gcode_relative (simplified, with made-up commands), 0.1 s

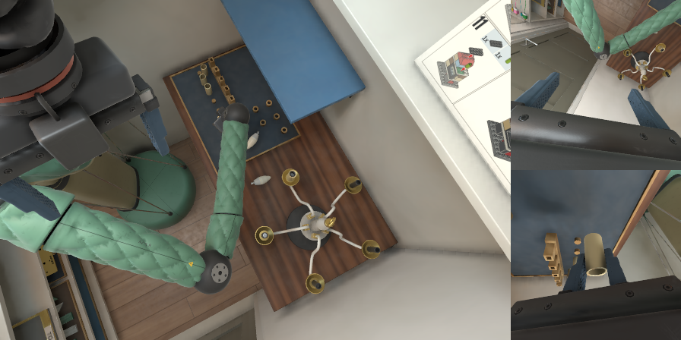R 540 83 148, -31 35 -88, -74 -67 -1, 28. L 464 -317 932, -6 -28 -96, 83 51 -20, 110. Base. Camera 601 -400 1215, 5 24 -97, 99 -11 2

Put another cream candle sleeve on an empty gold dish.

T1 G91 G1 X5.5 Y-24.2 Z8.7 A0.1 B-0.3 C2.2 S24.2
